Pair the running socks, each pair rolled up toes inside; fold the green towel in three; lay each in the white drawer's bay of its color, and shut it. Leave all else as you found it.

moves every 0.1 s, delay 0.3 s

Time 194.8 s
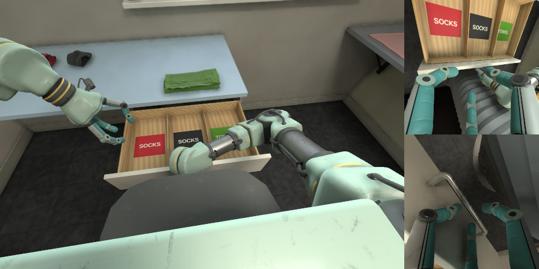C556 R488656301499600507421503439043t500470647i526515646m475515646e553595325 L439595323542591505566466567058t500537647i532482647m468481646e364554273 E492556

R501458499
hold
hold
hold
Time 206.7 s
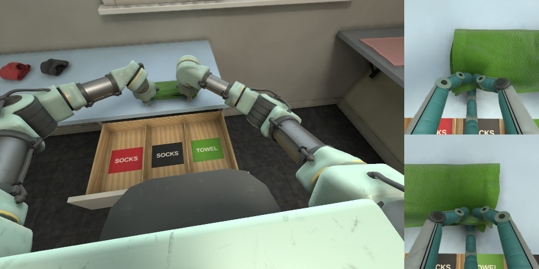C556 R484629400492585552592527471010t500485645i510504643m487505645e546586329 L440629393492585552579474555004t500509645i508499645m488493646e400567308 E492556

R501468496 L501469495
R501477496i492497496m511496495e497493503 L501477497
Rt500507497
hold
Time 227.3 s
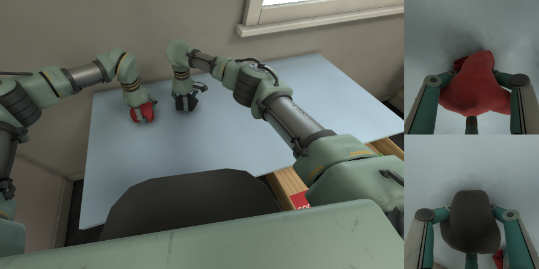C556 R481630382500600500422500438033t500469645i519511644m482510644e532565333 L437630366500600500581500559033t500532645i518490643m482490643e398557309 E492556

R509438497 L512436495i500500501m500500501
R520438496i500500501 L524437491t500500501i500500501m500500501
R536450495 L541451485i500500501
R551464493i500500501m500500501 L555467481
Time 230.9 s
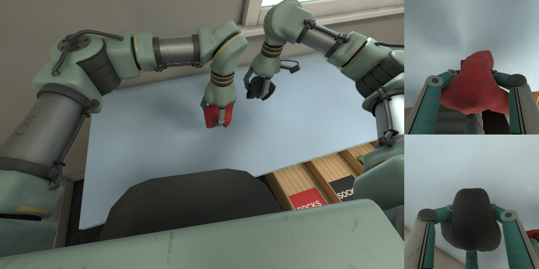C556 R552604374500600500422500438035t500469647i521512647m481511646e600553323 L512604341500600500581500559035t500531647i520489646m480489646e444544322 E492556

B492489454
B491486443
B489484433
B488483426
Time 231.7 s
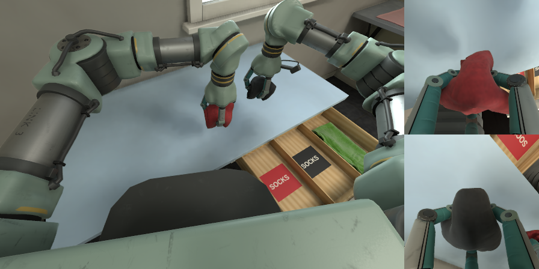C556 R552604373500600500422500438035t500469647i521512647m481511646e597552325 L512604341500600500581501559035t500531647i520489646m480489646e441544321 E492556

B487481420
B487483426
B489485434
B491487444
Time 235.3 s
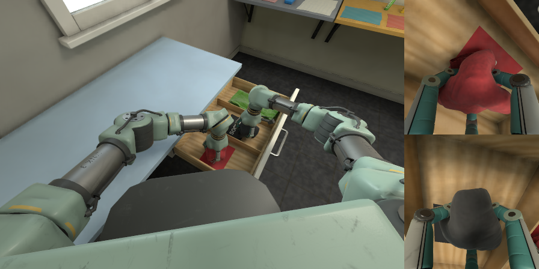C556 R555668372500600500422500438055t500460648i530517648m472517648e594589315 L514668341500600500581500559055t500540647i529483648m471483648e453587313 E492556

Rm498501500 Lm498499500
R500496499t500499500i501501500 L499497499t500501500i502499500m499499500
R500487499m499500500 L499488499
R499476499t500498500i502501500m498501500 L499476499t500502500i502499500m498499500
R499460499 L499460499
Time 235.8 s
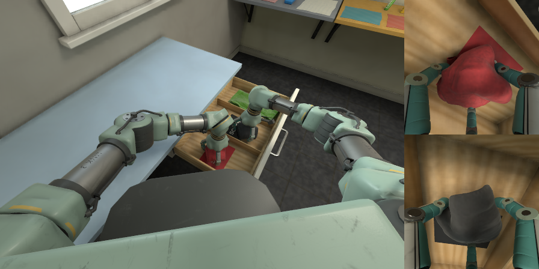C556 R556669372500600500422500438092t500446646i546527646m453527647e594589315 L514668341500600500581500559091t500554647i546474647m454473646e454587313 E492556

R499447498t500497500i502501500m498501500 L499447499t500503500i502499500m498499500
R499438498 L499438499t500502500i502499500
R500434499t500498500i502501500m498501500 L499435499t500502500i503498500m498499500
R499433499i502501500 L500434499
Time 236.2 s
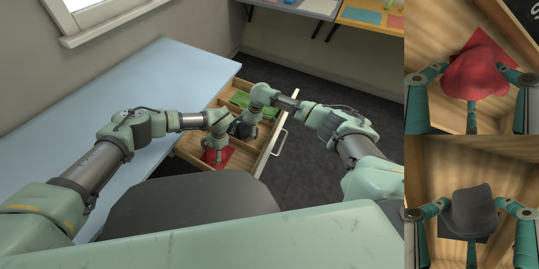C556 R556663372500600500422500438095t500445646i548527646m452528647e595587316 L515663340500600500581500559094t500555647i547473647m452472646e452584314 E492556

R500433499t500498500i503502500m498502500 L499434499t500502500i502499500m497499500
R499433499m498501500 L499433499m498499500
R499435498t500498500m498501500 L499434498t500502500i502499500m498499500e496461507
R499443498 L499442498
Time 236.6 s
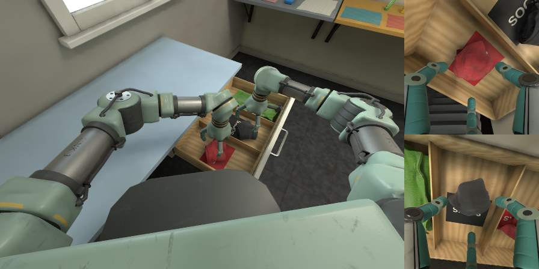C556 R556645372500600500422500438099t500443646i549528646m450529647e600577317 L515645341500600500581500559099t500557647i550471647m451471647e449572319 E492556

R500454498 L499454498
R500470499 L499470498
R499483499
hold
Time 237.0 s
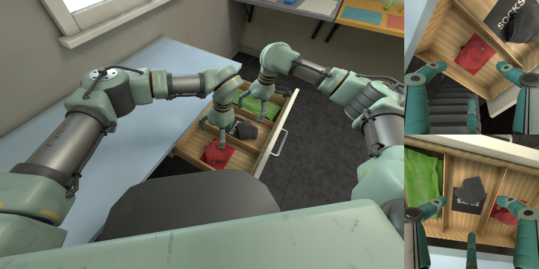C556 R556626372500600500422500438103t500441646i551530646m449530647e603566319 L514626341500600500581500559103t500559647i552470647m449470647e447559322 E492556

hold
hold
hold
hold
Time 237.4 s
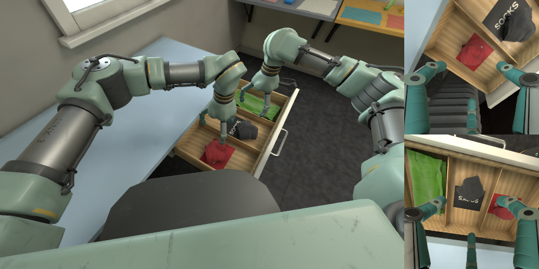C556 R556618372500600500422500438103t500440646i552530646m448530647e603562320 L514618340500600500581500559103t500560647i552470647m448470647e447555322 E492556

hold
R504498488502501503500t500503500i498499500m503499500 L488496497
R509498475503502506500t500505500i495497500m505497500 L476493495
R516498458505503510500i497498500m502499500 L457488493
R521497445507504513500t500508500i493496500m507496500 L444485490
R524497436508505515500t500509500i490494500m510494500 L435483488
R526497432508505516500i489494500m510494500 L431482487i499500500
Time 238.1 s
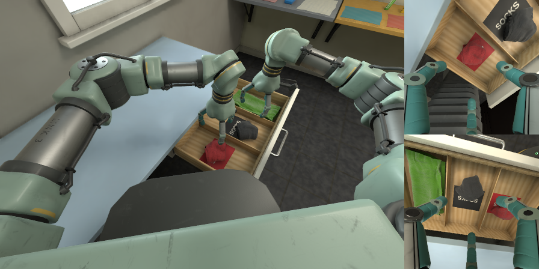C556 R556618369498600501421499438099t500443646i550529646m450529647e606562317 L512618340500600500581500559103t500560647i552470647m448470647e444554322 E492556

R527498431508505517500t500506500i490494500m510494500 L430482488
R528501431508505517500t500511500i490494500m510494500 L430482488
R529509434508505517500t500511500i490494500m510494500 L430482488e437490478
R529517438508505517500t500512500i490494500m511494500 L430482488t500499500i499501500m501500500
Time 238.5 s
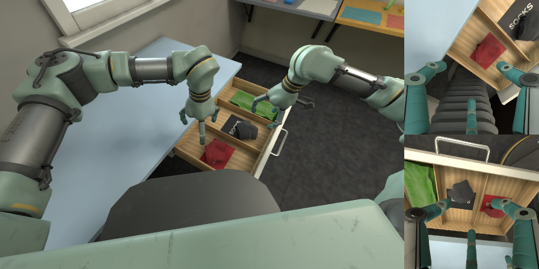C556 R563618353484598509419492442079t500452646i541523646m459524647e624563299 L495614338500600500581500559103t500560647i552470647m448470647e426551321 E492556

R529529445508505517500t500512500i490495500m510494500 L430482487
R529539453509505517500t500512500 L430482487
R524550463509505517500t500512500i491495500m507496500 L430482488
R519558473509505517500t500512500m508496500 L430482488m501501500
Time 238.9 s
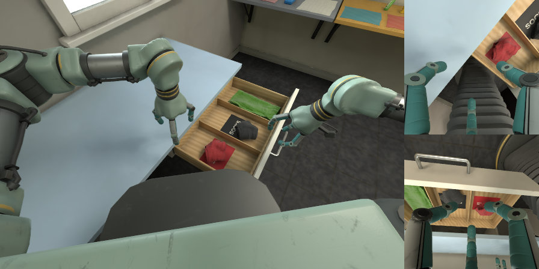C556 R571621333468593519418483445054t500464646i529517647m470517647e639555272 L474609335500600500581500559103t500560647i551470647m448470647e406547315 E492556

R509563485508505514500t500504500i497498500m504498500 L430482488
R501566495507505511500t500504498i494496497m507496497 L430482488
R494562502t500503500i497498500m503498500 L430482488
R492554504t500504500i496498500m504497500 L432483488
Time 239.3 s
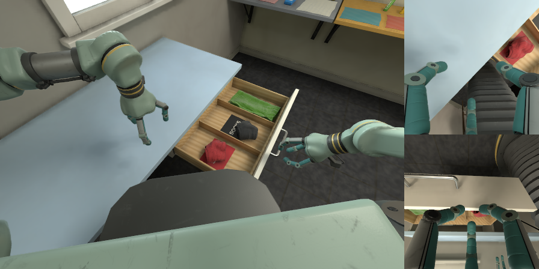C556 R579635321453584528420473447030t500479647i520512647m479512647e642545259 L453604332500600500581500559101t500559647i551471647m449470647e388543304 E492556

R493537503i498499501 L441485489
R496520502501500500500t500499500i501500500m501500500 L452487490
Rt500503499i496497498m505497498 L469491493
R500501500t500501500i498499500m502499500
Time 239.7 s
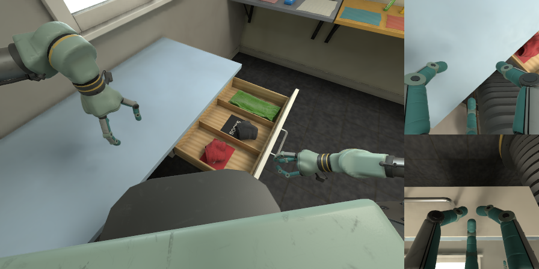C556 R578654320446577535421468449020t500483646i516509646m484509646e641556265 L432599328500600500581500559101t500559647i551471647m450471647e373539289 E492556

Rt500502499i497498499m503498498
Rt500504498i494497497m506497497
Rt500500501i500500501m499501501
Rt500501500i499499500m501499500
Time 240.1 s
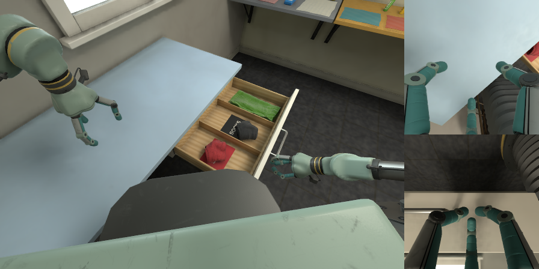C556 R577659321446577535421468448013t500485646i513508645m488507646e640561267 L420596326500600500581500559101t500559647i551471647m450471647e367538280 E492556

R498498499t500503499i496498498m504498498
R492498503t500498501i502501501m498501501
R485498508
R478499513
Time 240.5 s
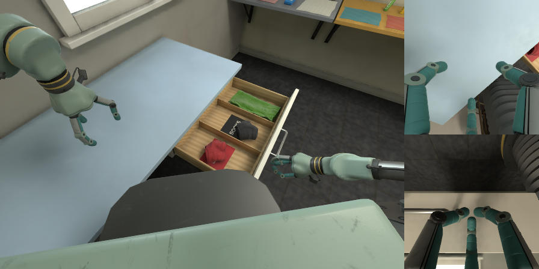C556 R577659321446577535421468448010t500487646i511506645m489506645e640560267 L420595326500600500581500559101t500559647i551471647m450471647e367537280 E492556

R473499517
R468499520
R461498525m496502502
R455499529m495503502
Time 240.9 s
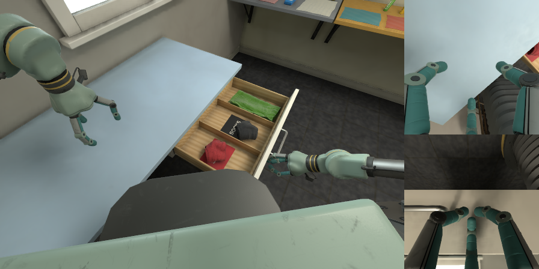C556 R573659324446577535421468448012t500485647i513507646m489506646e639562268 L420595326500600500581500559101t500559647i551471647m450471647e367537280 E492556

R448498533m494503503
R444498536m493503503
R441498537m493503503e471539538
R441498538m493503503e467537541
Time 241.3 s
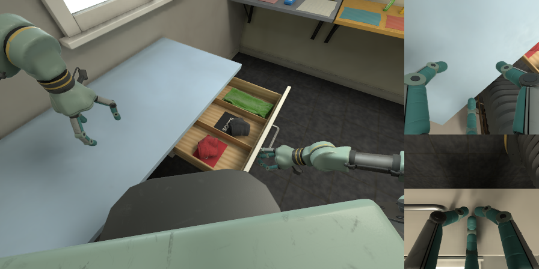C556 R562659331446577535421468448012t500485647i513507646m491506645e636570273 L420595326500600500581500559101t500559647i551471647m450471647e367537280 E492556

R440498538m492503503e463536542
R440498538 L499499499
R440497538m492503502
R440497537
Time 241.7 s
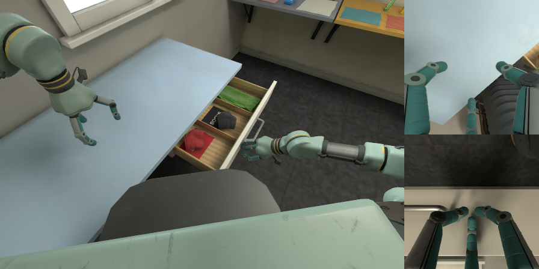C556 R546659342446577535421468448013t500485647i513507646m489507646e629581282 L420595326500600500581500559101t500559647i551471647m450471647e367537280 E492556

R440497537m492502502
R440497537
R440497537m492502502
R442497536
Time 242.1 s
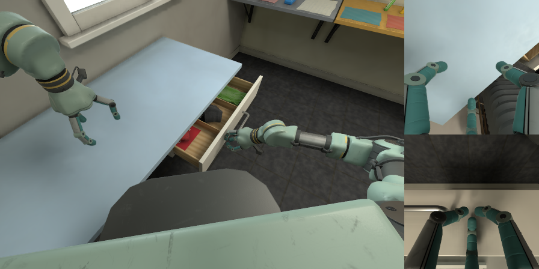C556 R529659353446577535421468448014t500485647i513507646m488508647e617590294 L420595326500600500581500559101t500559647i551471647m450471647e367537279 E492556

R445497534
R452497529
R461497523
R469498518
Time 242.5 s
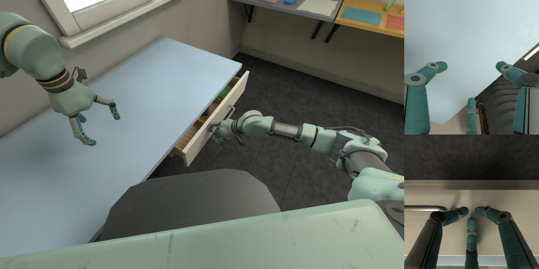C556 R512659364446577535421468448015t500485647i513507646m487508647e603596305 L420595326500600500581500559101t500559647i551471647m450471647e367537279 E492556

R474498515m496502501
R480499512
Rm497502501
hold
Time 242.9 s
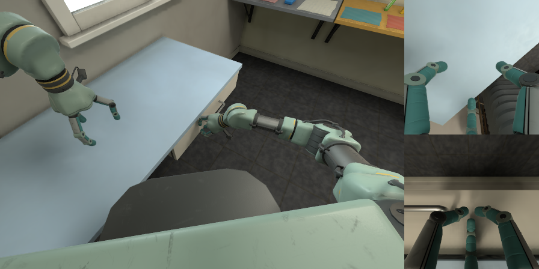C556 R500659371446577535420468448016t500485647i513507646m484508648e590598312 L420595326500600500581500559101t500559647i551471647m450471647e367537279 E492556

R490492504m493504502
Rm492505502
Rm491505502
Rm490506503
